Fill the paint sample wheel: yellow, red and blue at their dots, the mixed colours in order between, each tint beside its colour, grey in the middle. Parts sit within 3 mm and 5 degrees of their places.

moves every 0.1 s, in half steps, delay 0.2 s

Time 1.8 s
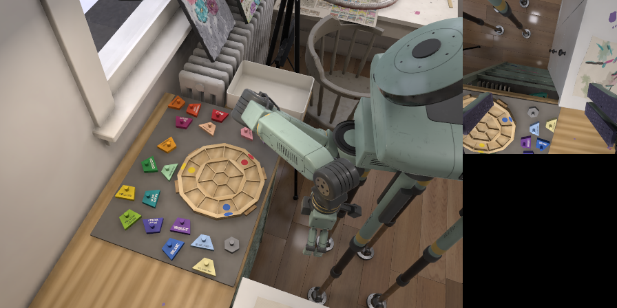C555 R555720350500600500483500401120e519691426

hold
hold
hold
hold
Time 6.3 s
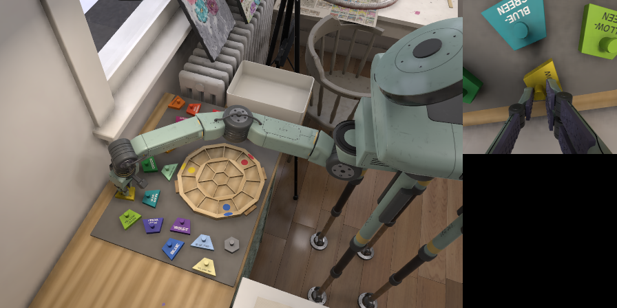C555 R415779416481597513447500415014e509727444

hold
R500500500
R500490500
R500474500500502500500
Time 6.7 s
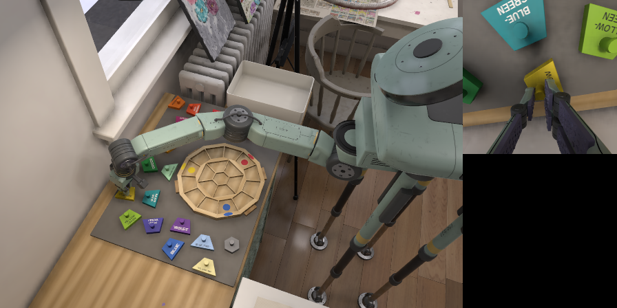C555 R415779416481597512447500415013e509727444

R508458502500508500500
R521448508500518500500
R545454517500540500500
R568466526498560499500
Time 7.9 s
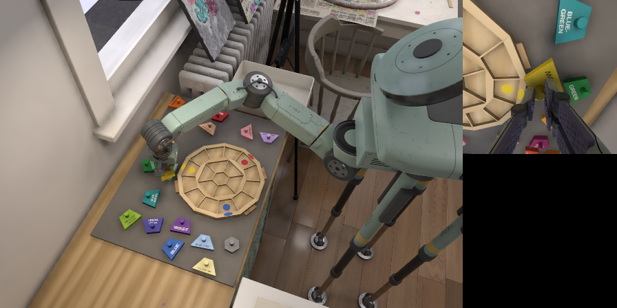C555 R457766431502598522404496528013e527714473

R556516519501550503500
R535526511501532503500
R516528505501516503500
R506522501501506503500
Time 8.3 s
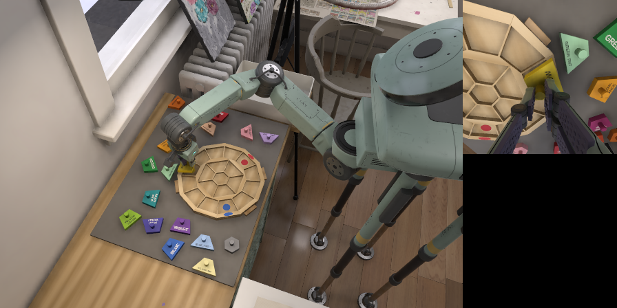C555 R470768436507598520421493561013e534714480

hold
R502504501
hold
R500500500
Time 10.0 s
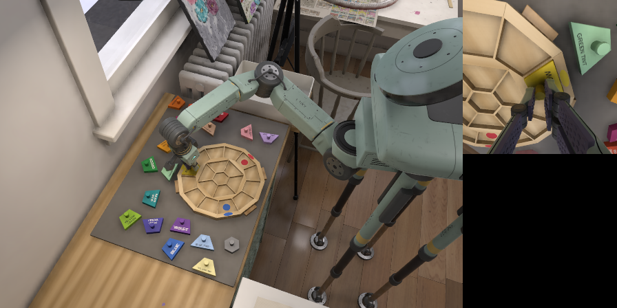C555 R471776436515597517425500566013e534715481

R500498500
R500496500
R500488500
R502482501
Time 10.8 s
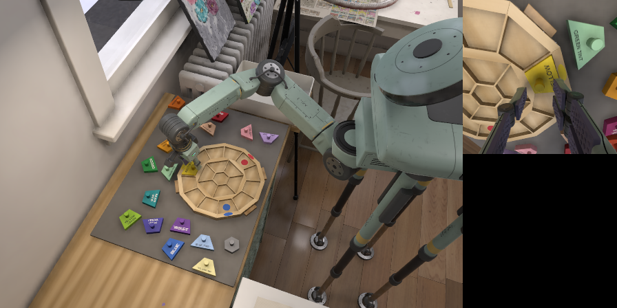C555 R472771438515597517424500565038e535713481

R532498603490458506500
R537500619490452506500
R540502626488450505500
R540500626489448503500
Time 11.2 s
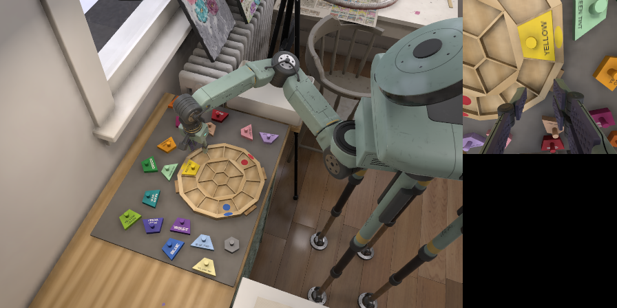C555 R478770456507599514410500543038e548713491

R539500623488448500500
R539502623488448500500
R534510611488454500500
R530520592491462499500
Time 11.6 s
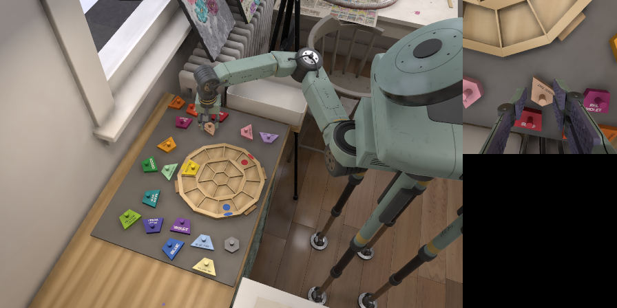C555 R487770483500600506400500505038e570719503

R521522563497472498500
R513520540498482499500
R505512519
hold
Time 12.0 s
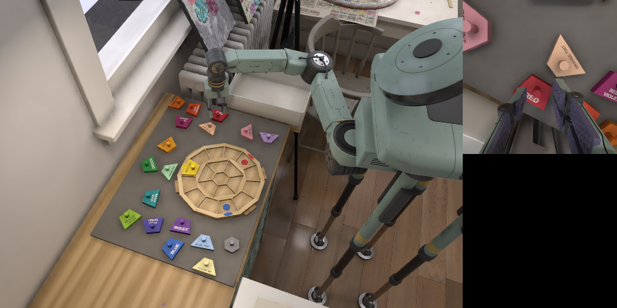C555 R493774501500600500402500479038e582726507

hold
hold
R501518498500500500462
R501534498
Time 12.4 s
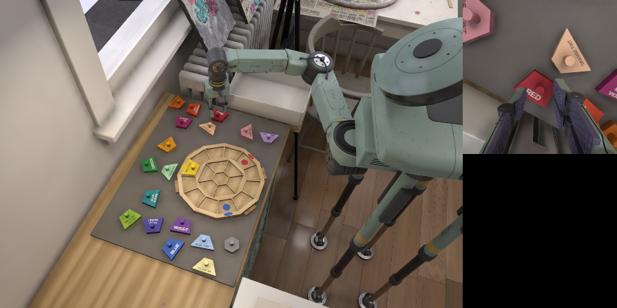C555 R493774502500600500402500478038e582726507

R501528498
R501512498
R500504500
hold
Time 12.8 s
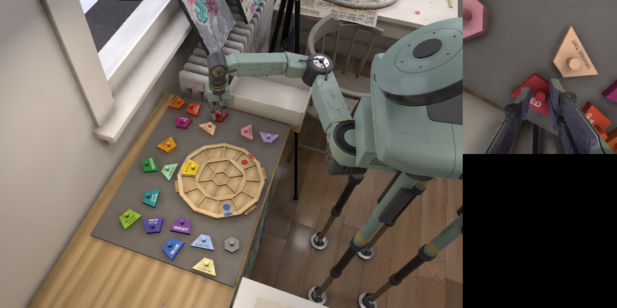C555 R493779502500600500402500478021e583729508

hold
R500498500
R500488500
R501472498
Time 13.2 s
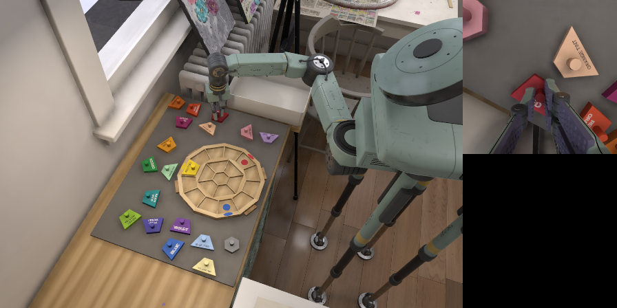C555 R493780502500600500402500478013e583729508

R503456490501502498500
R508446479501506498500
R517452455500512500500
R529464431500518500500
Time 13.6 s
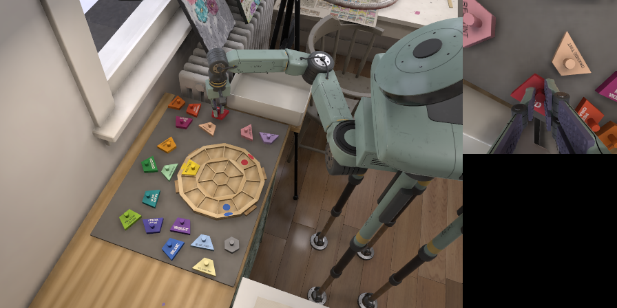C555 R494773500500600500402500479012e583726507

R540480412498522499500
R545490401498526499500
R545498396499526497500
R546500395499526497500
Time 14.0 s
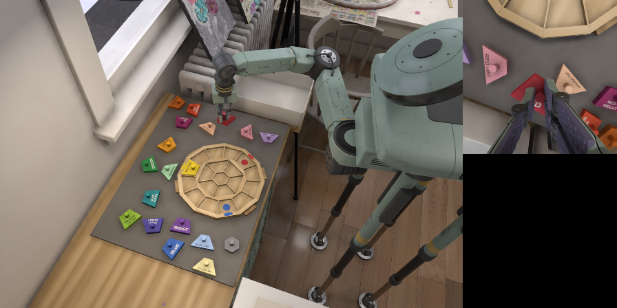C555 R500766484500600501400500493012e586720507

R544500394499528497500
R545500396502528497500
R543502404503526495500
R535508416503522495500
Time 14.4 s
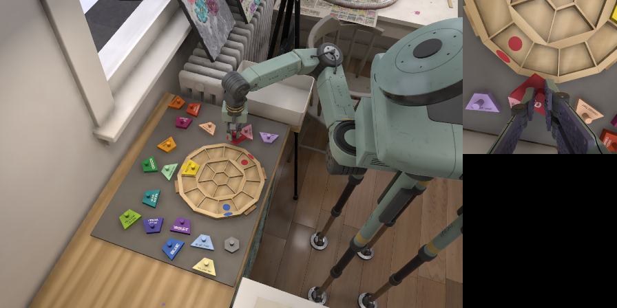C555 R510766462501600502401501513012e587716506

R525520443501514494500
R514530464501508494500
R508528482502506497500
R502522492
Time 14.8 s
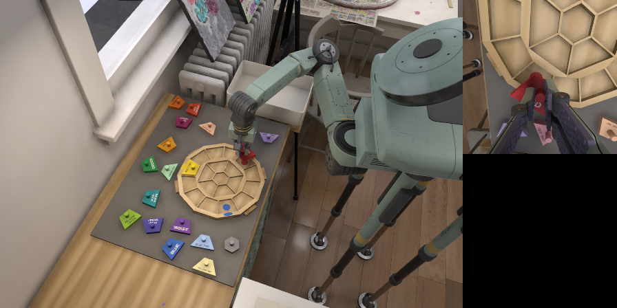C555 R516769446505600505404504527012e582710503

R501512498
hold
hold
hold
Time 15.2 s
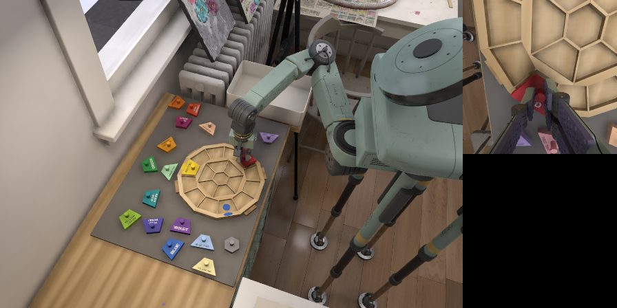C555 R517773445506600505404504529012e579710503

R498506499
R495514497501498498500
R495512497
R495506497499500502500
R500508500493500508500
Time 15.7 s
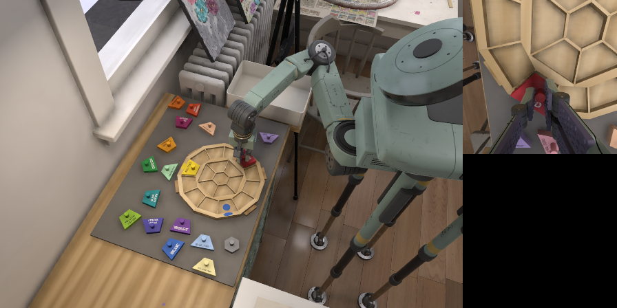C555 R517774444507600506404505528012e578711503

R505514503487500513500
hold
hold
R498500499500500500500
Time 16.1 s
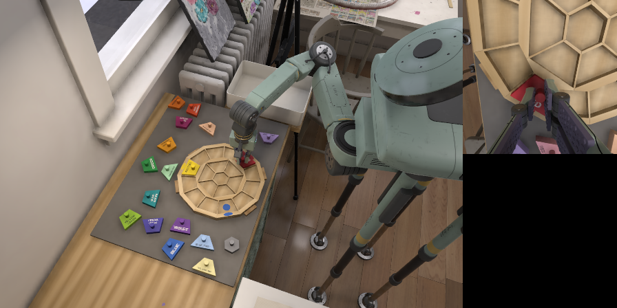C555 R517776444502600501404501528012e582714505

hold
R500500500500500500525
hold
hold
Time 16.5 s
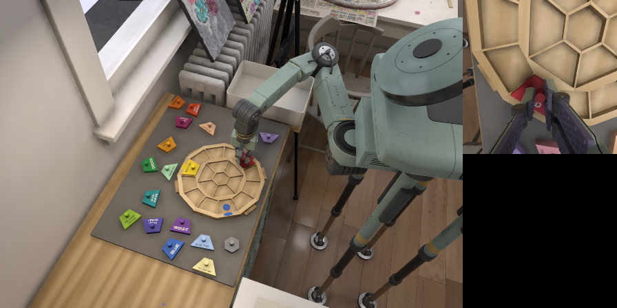C555 R517777444500600500404500528012e583715505

R500498500
R500496500
R500488500
R500478500
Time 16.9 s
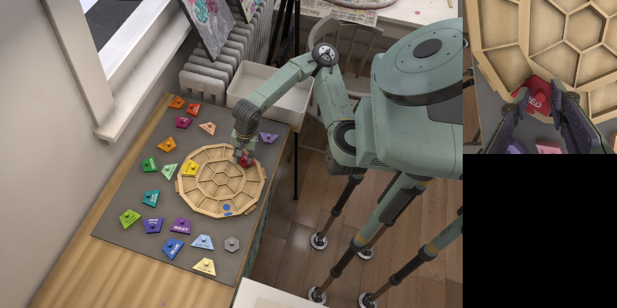C555 R517776444500600500404500528035e583715505

R496472495500496500500
R489472484500490500500
R473482463500476500500
R457492442500460500500
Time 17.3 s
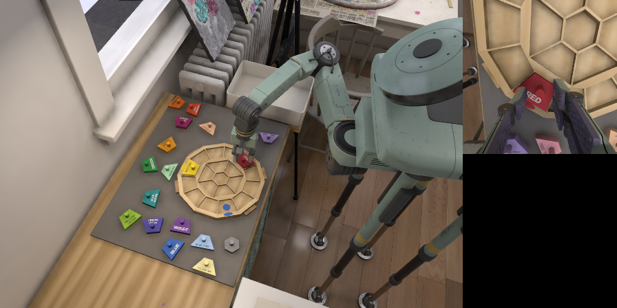C555 R516771444500600500403500526037e582713504

R444498423500448500500
R433500412500440500500
R429500407500438500500
R429500404499436502500
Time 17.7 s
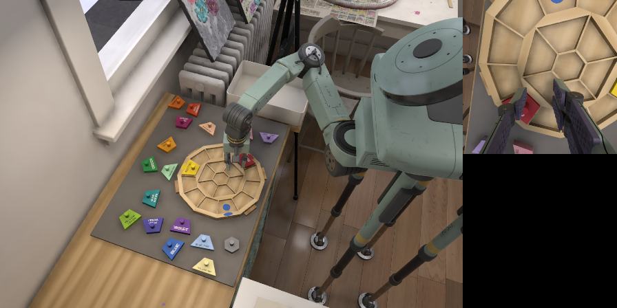C555 R508770432501600500400501500037e567713500

R430500406499436502500
R429500407499436502500
R430500406499436502500
R429502404499436502500
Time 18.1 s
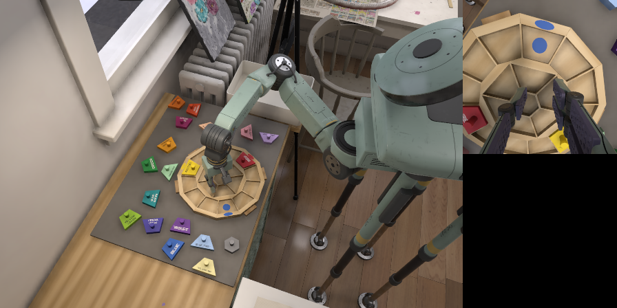C555 R492770412501600501411501454037e542714487

R429502407499438502500
R428500406499436502500
R428500406498436503500
R431502408498438503500
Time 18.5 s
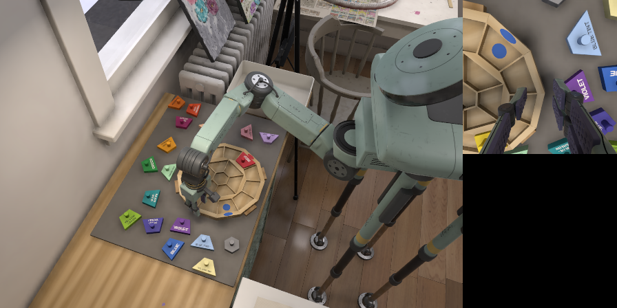C555 R475770389501600501448501415037e519718463

R438512417499444502500
R447520432499454502500
R459522451499466502500
R477520472500480504500
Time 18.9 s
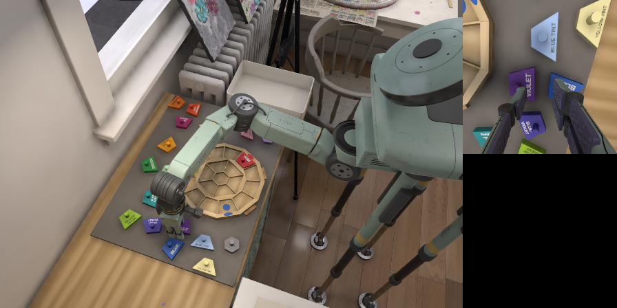C555 R460771370501600500489501401037e510722442

R488512488500490504500
hold
hold
R499500502
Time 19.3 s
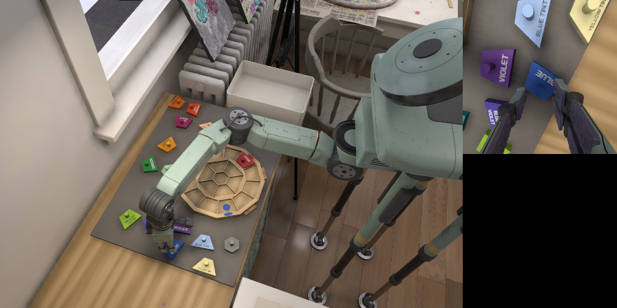C555 R456774365500600501503501400037e508723438

R499504502500500500462
R500518500
R500532500498500499500
R499528502
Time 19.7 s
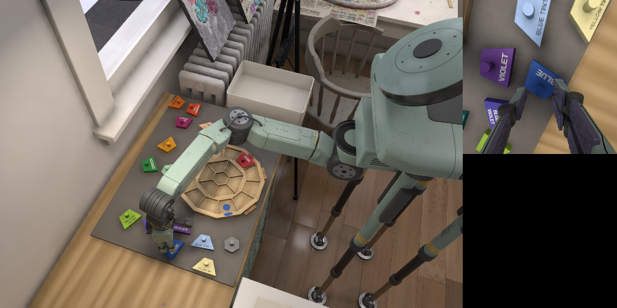C555 R456775365500600500503500400037e508723438

R499514502
hold
hold
hold
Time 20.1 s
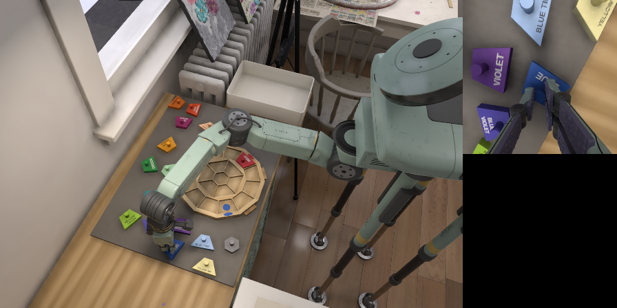C555 R456780365500600500503500400013e508726439

R500498500
R500486500
R502472501
R510456506500504500500
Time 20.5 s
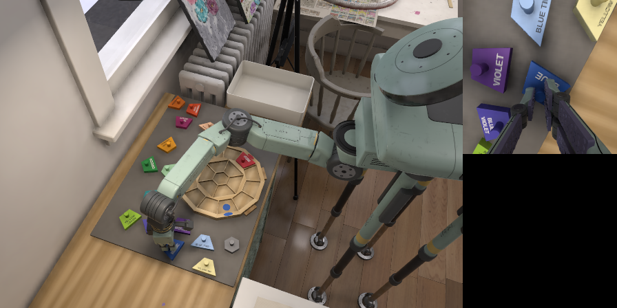C555 R456780365500600500503500400013e508726439

R520448517500512500500
R543452537500524500500
R567464556501536498500
R587480572499546497500
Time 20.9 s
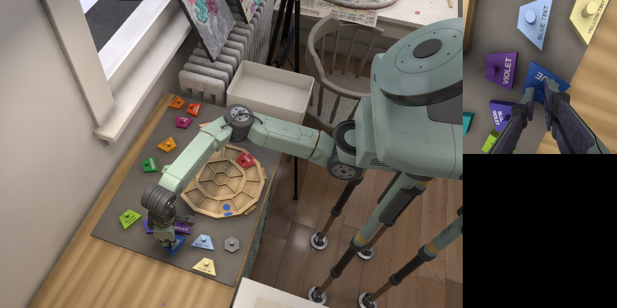C555 R459770368500600499496499400012e511720444

R598490581498552496500
R603496586497556494500
R601500585497554494500
R592504575496550495500
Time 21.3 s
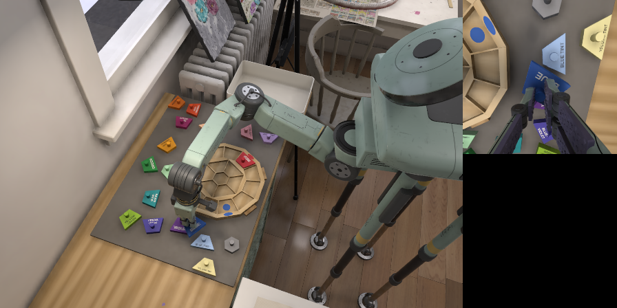C555 R476766381499600499467498406012e519717461

R581506564494544494500
R560518547494532494500
R536530530493518496500
R517532515496510495500
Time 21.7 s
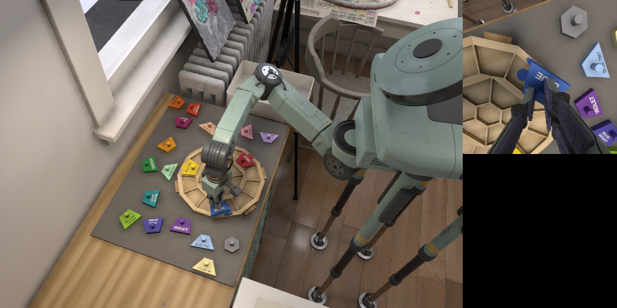C555 R496766397500600495435496424012e534716481

R507524504
R502512501
hold
hold
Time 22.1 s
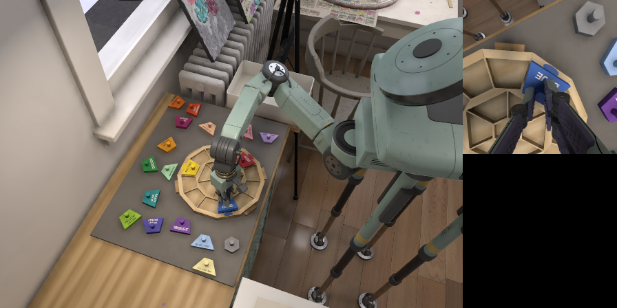C555 R501772401502600492428496431012e539720487

hold
R499506502499502502500
R500514504499504502500
R499512506500504500500
R499506506
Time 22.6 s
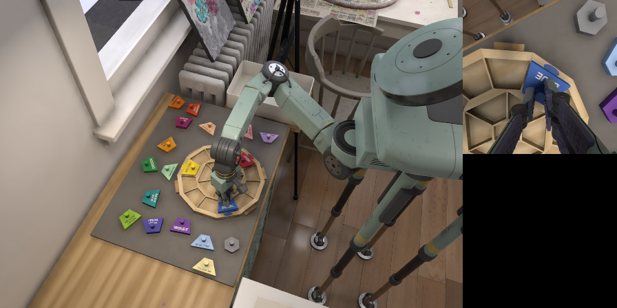C555 R501774402501600492427495432012e540721488

R500508500508500502500
R500514496517500503500
R500510496515500502500
hold
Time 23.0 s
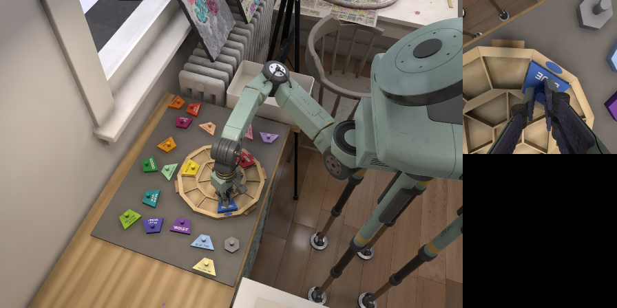C555 R501776402500600495426497432012e538719486

hold
R500500500
hold
hold
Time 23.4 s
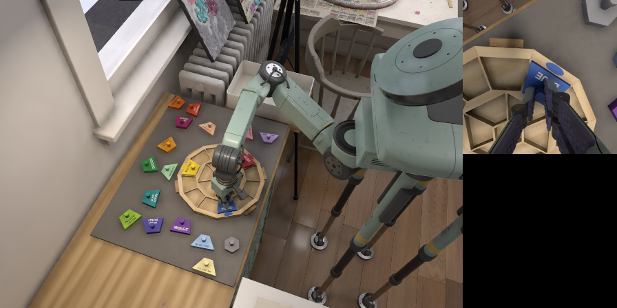C555 R501777402500600500426500432012e537718485

R501500498
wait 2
R500500500500500500525
hold
R500498500
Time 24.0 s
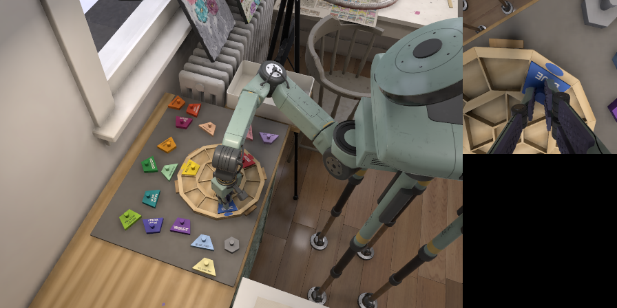C555 R501777402500600500426500432014e537718484

R500496500
R500488500
R500478500
R494472499
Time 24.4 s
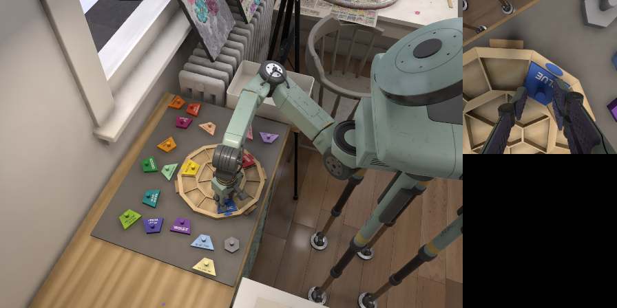C555 R501775402500600500426500432037e537717484

R479472497
R450482494501498503500
R421490488502498504500
R394498484505498503500
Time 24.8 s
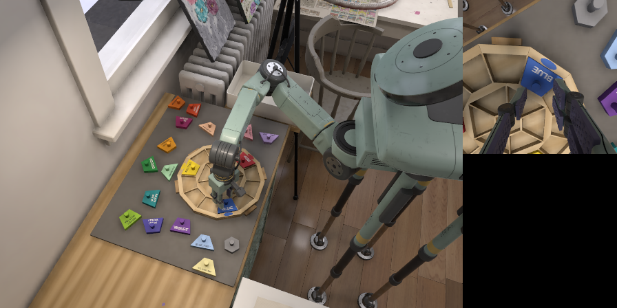C555 R496770401499600500427500432037e536715482

R377500481506498506500
R368500480505496508500
R367500482505496508500
R370502481505496508500
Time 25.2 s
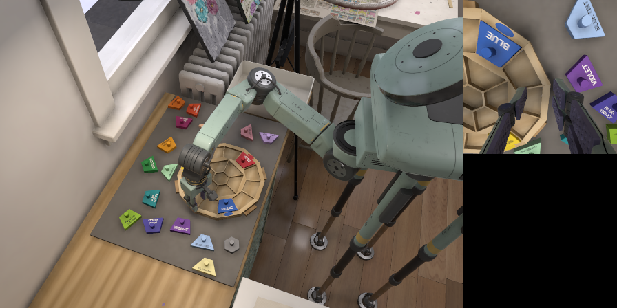C555 R474770398497600503428500431037e527715473

R370502481507498509500
R366500479507498509500
R368502480505496508500
R385510483505496508500
